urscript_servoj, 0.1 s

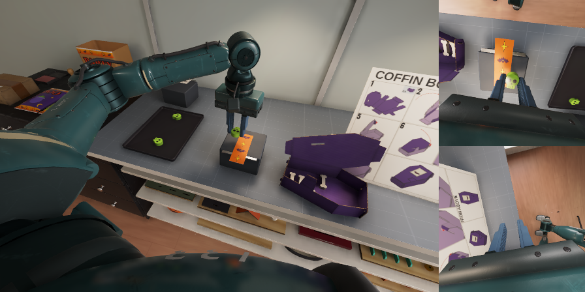R joints 97 49 -89 87 86 -105 -67, 507 -325 1013, -3 -20 -98, -97 -22 7, 24. L joints 80 45 -72 99 84 -101 57, 476 216 962, 0 0 -100, -9 100 0, 26. Torso joints 374. Base. Head 31 45. Camera 99 43 1305, 61 37 -70, 52 -85 0
servoj([1.7006, 0.8610, -1.5475, 1.5130, 1.5068, -1.8385, -1.1737]) # right
rq_move(199) # right
servoj([1.3899, 0.7938, -1.2613, 1.7335, 1.4715, -1.7632, 0.9985]) # left
rq_move(195) # left
set_torso([0.374])
set_base([0.000, 0.000, 0.0000])
set_head([0.5474, 0.7783])

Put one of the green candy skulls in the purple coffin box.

servoj([1.4123, 0.6377, -1.2914, 1.6967, 1.4631, -1.7549, 1.0760]) # left
rq_move(209) # left
